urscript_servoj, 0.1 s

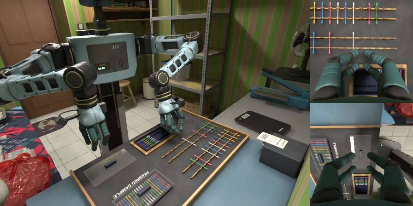R joints 75 45 -71 99 -99 100 40, 490 -191 145, 0 0 -100, -98 -21 0, 26, tips 19 -21 131, 19 21 131, -19 21 131, -19 -21 131. L joints 98 35 -115 112 -119 70 8, 499 125 75, 42 9 -90, 21 -98 0, 9, tips 19 13 131, 19 -13 131, -19 -13 131, -19 13 131. Torso joints 708. Base. Camera 986 -249 492, -78 45 -43, 51 86 -4
servoj([1.3075, 0.7792, -1.2376, 1.7272, -1.7350, 1.7412, 0.6925]) # right
rq_move(196) # right
set_thumb([0.019, -0.021, 0.131]) # right
set_index([0.019, 0.021, 0.131]) # right
set_middle([-0.019, 0.021, 0.131]) # right
set_ring([-0.019, -0.021, 0.131]) # right
servoj([1.7041, 0.6171, -2.0048, 1.9607, -2.0782, 1.2212, 0.1388]) # left
rq_move(234) # left
set_thumb([0.019, 0.013, 0.131]) # left
set_index([0.019, -0.013, 0.131]) # left
set_middle([-0.019, -0.013, 0.131]) # left
set_ring([-0.019, 0.013, 0.131]) # left
set_torso([0.708])
set_base([0.000, 0.000, 0.0000])

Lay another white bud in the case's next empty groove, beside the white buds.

rq_move(195) # right
servoj([1.6782, 0.6664, -2.0461, 1.9145, -2.1830, 1.1591, 0.1181]) # left
rq_move(235) # left
set_index([0.019, -0.012, 0.131]) # left
set_ring([-0.019, 0.012, 0.131]) # left
set_base([0.000, 0.000, -0.0002])
